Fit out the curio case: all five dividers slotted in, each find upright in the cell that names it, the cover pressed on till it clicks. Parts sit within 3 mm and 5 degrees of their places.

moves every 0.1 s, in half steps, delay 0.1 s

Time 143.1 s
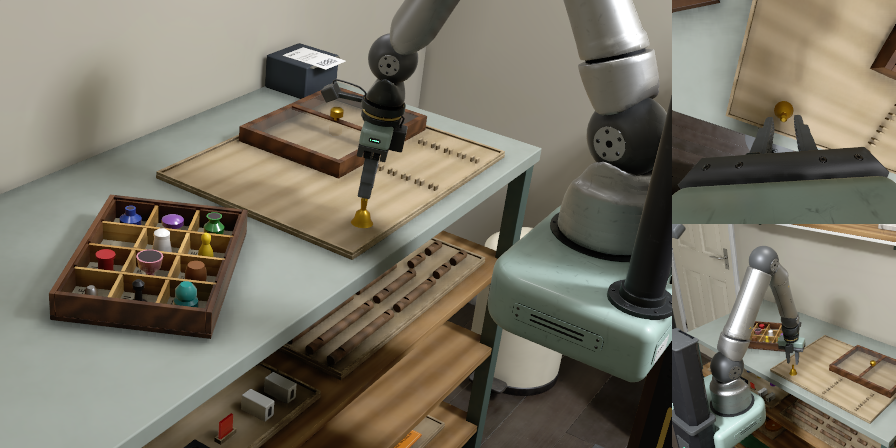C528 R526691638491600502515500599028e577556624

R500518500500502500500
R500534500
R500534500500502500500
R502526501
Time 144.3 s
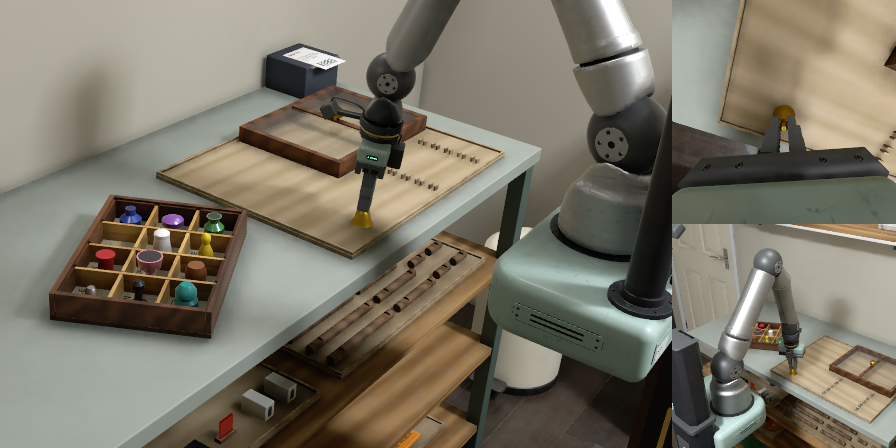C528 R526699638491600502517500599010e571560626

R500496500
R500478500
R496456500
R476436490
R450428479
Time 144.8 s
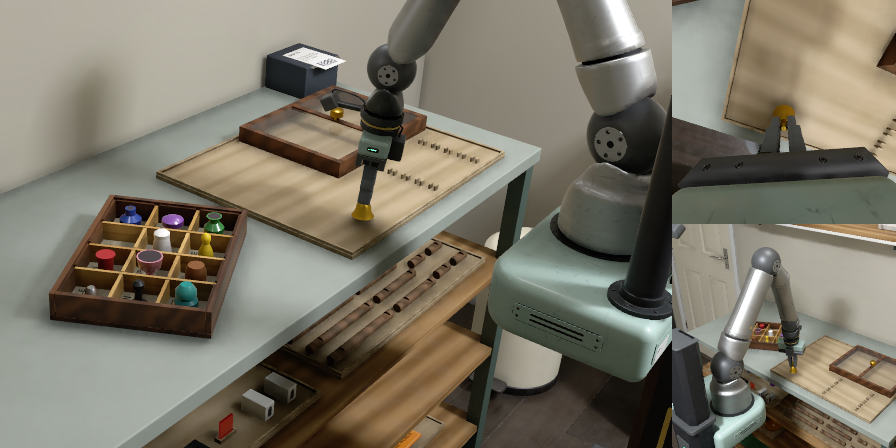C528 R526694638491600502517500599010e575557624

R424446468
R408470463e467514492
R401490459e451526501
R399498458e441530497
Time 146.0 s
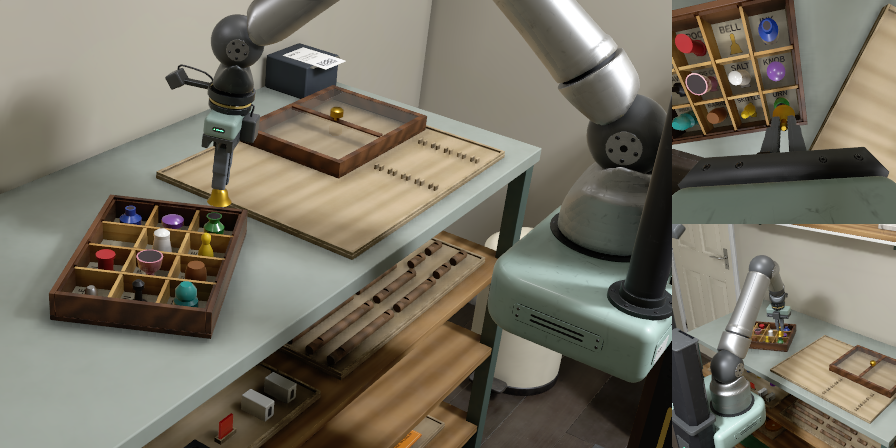C528 R465682614492600502517500599010e546575615

R399502458
R403504460
R412508464502500501500
R427512470
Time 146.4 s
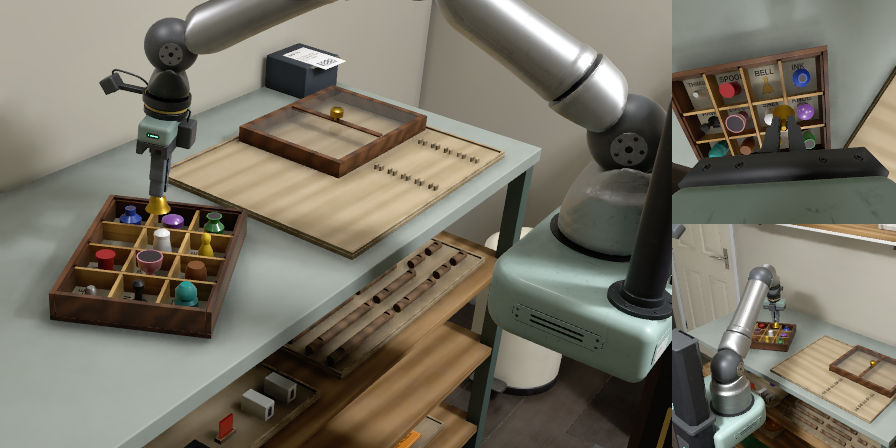C528 R443682604492600501516500599010e532591609

R451516480
R475516492
R489510498
hold
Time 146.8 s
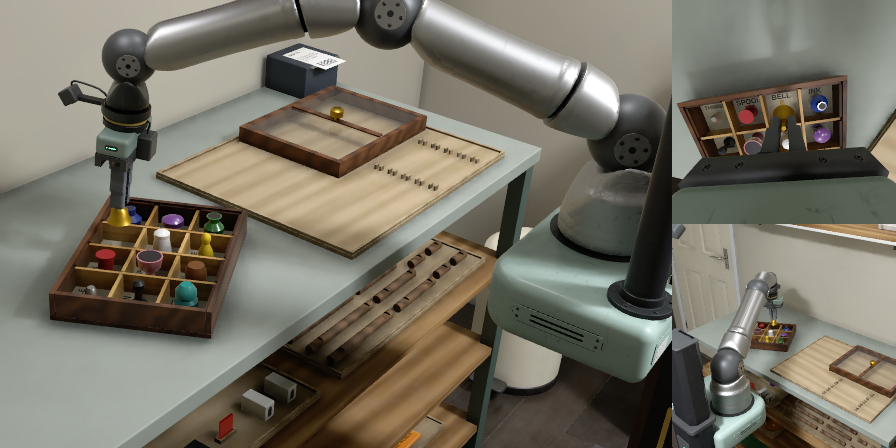C528 R432685600492600502516500599010e525606603

hold
R500498500
R500502500
R501518498
R502536497
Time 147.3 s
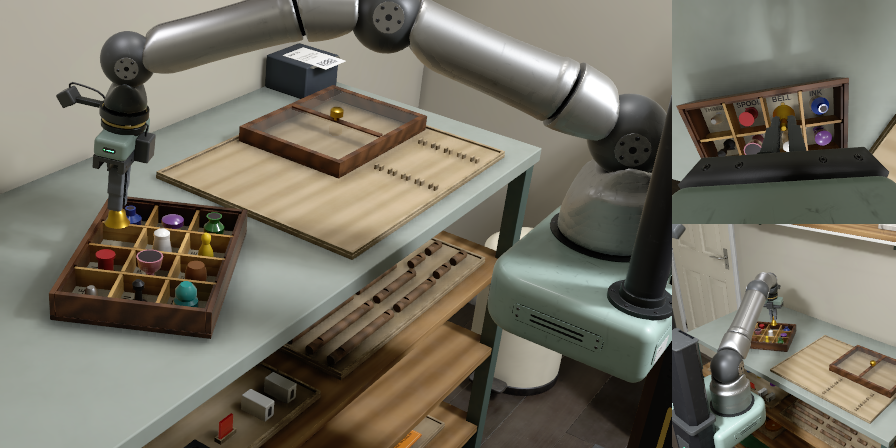C528 R431686600491600502516500599010e524606603

R502548497
R501548498
R500538500
R500522500
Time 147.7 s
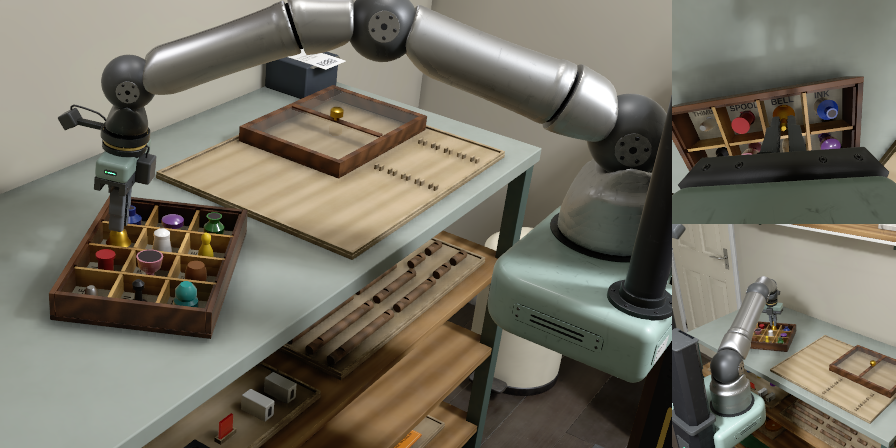C528 R432695599492600502516500599010e523610603

R500510500
hold
hold
R500500500500500500525
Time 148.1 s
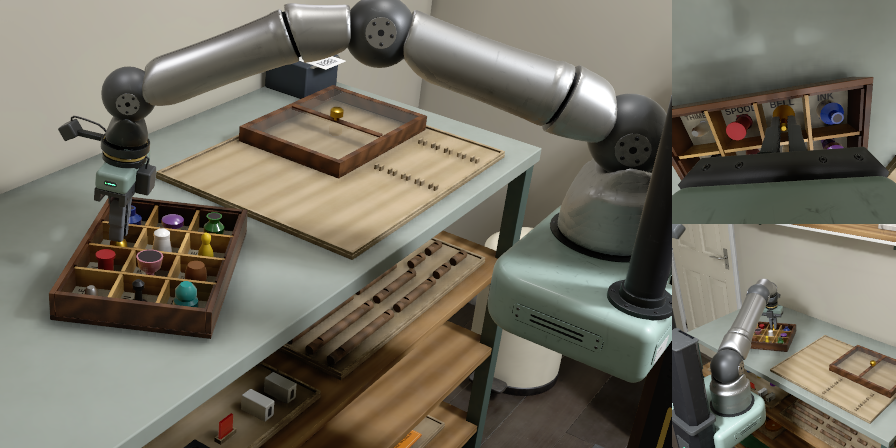C528 R432698599491600502516500599010e522612603

hold
hold
hold
R500496500
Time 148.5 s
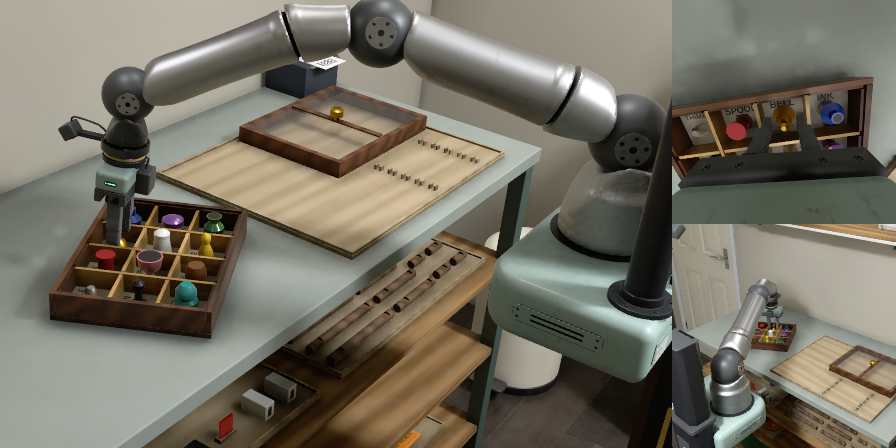C528 R432698599491600502516500599035e522612603

R500478500
R503460507
R520454533500502500500
R540458561500504500500
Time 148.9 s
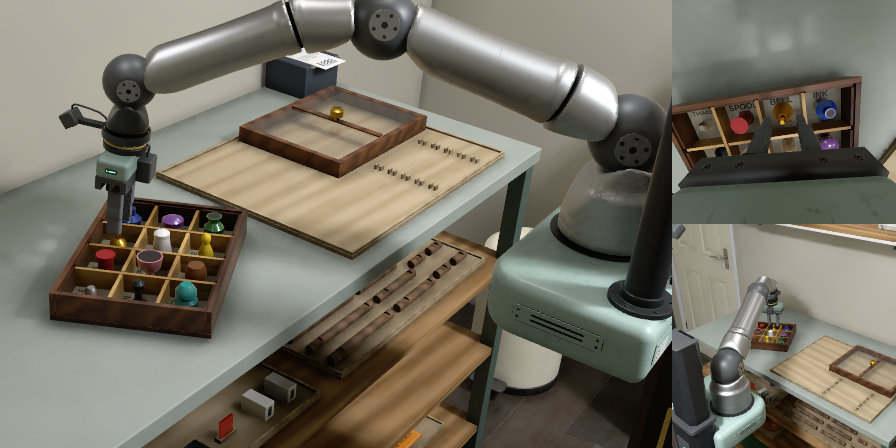C528 R432693601491600502516500599035e523609603

R554472581498506499500
R557490588499508497500
R558498591499510497500e536460557
R559498589499510497500
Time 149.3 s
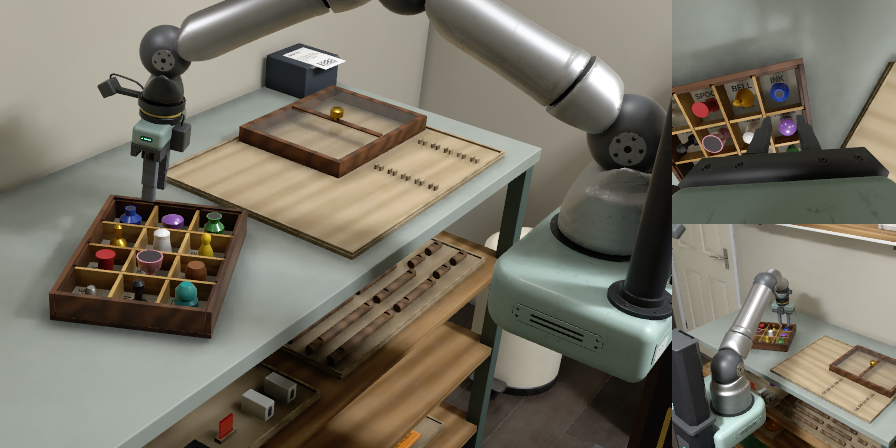C528 R444688619492600502522500598035e531595613

R559500589499510497500
R559500589499508497500
R558500591499508497500
R559500592499510497500
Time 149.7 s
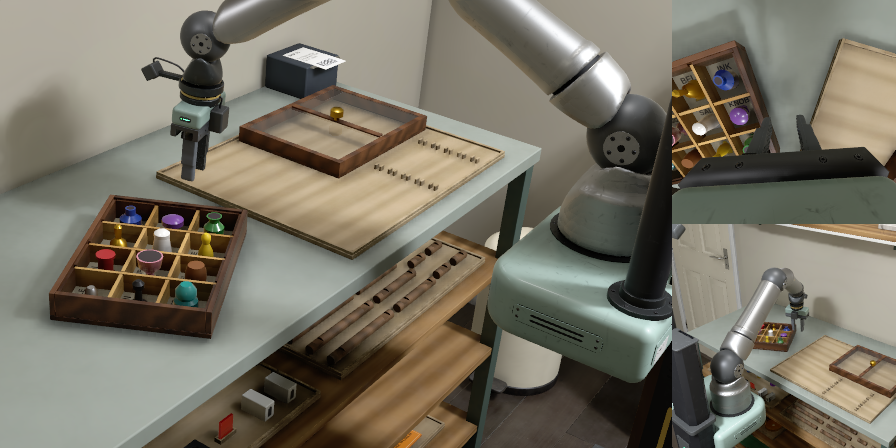C528 R457688639494600502528500596035e539588624

R559500589499510497500
R559500589499510497500
R558500591499510497500
R558500591499510497500
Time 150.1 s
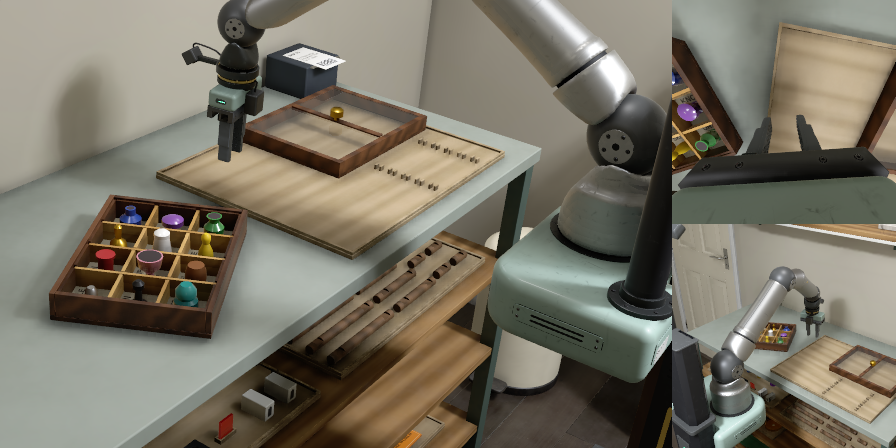C528 R470688658496600502536500593035e547584634

R558498591499510497500
R559500589498510499500
R559500589498510499500
R558500591501508498500
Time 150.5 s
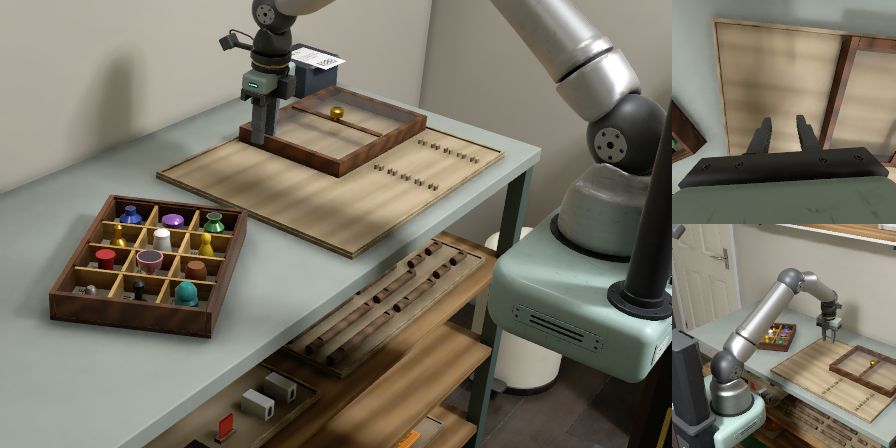C528 R483688679497600501543501590035e554583642

R556500590501508498500
R559500589499510497500e533512543
R559500589499510497500
R558500591499510497500
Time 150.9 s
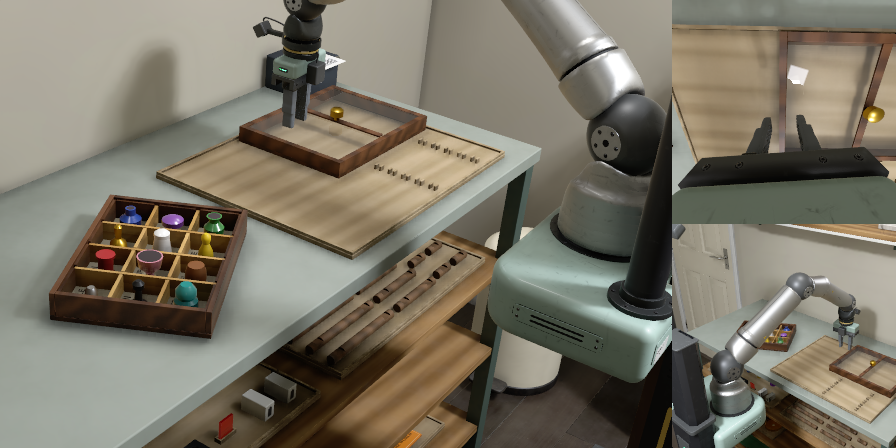C528 R496688699499600501549500587035e561585651

R556500590498510499500
R557500588498510499500
R551500578
R542500562500504500500
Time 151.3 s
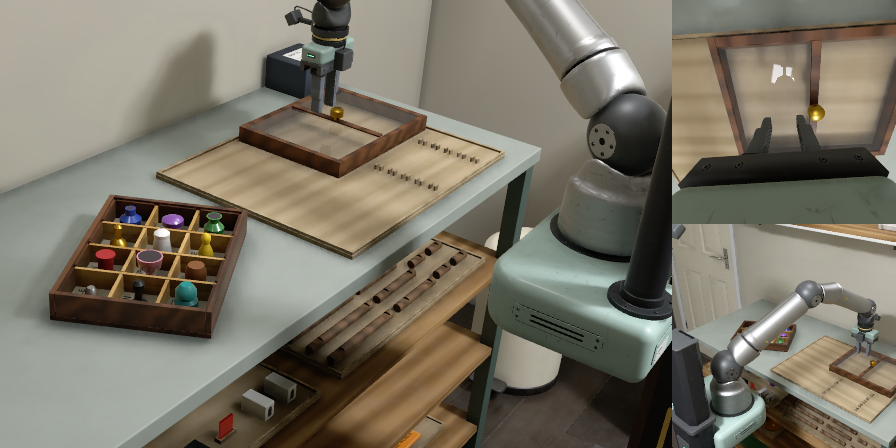C528 R509687718500600500555500583035e567590660

R529500545
R517500529
R508500514
hold
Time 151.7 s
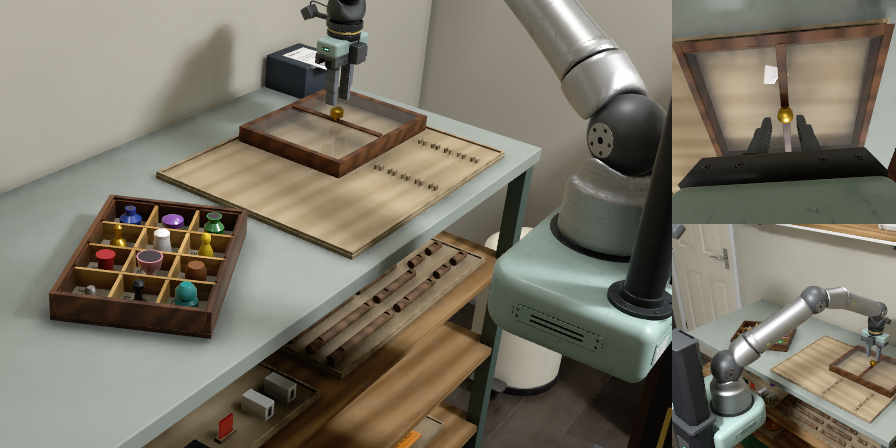C528 R515687727500600500556501583035e570593665

hold
hold
R498514499501500498500
R498528499
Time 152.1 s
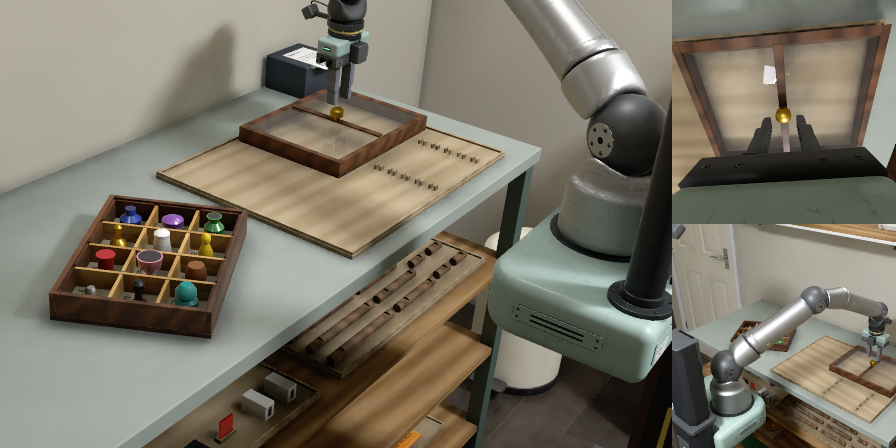C528 R515688727500600500556500583035e570594665

R499536497
R501538498
R500530500502500501500
R500522500
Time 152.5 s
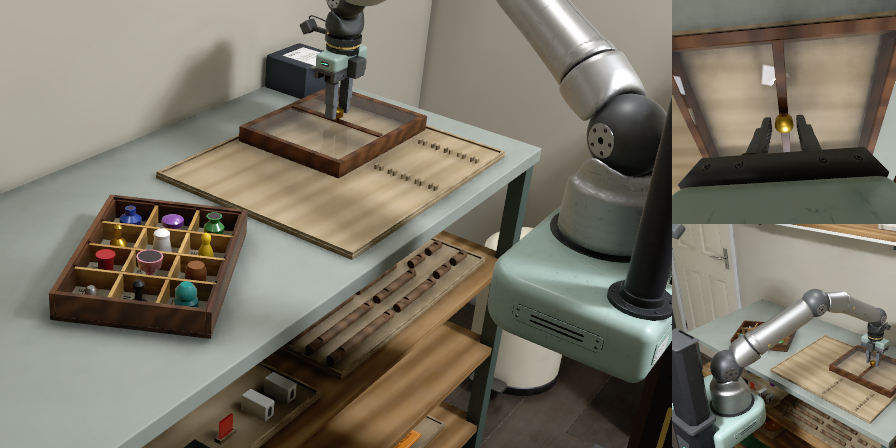C528 R515695727500600500556500583035e569597666

R500510500
hold
hold
hold
R500500500500500500465
